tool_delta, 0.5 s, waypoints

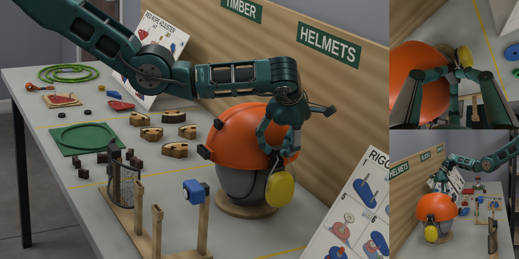R 229 597 1305, -3 98 22, -57 16 -80, 24, tips 0 -22 152, 10 6 147, -24 14 152. Base. Camera 806, 2 39 92, 100 -5 0

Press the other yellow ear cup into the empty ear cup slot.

R501501503500500500485t499532481i482493490m538473469 B500500500
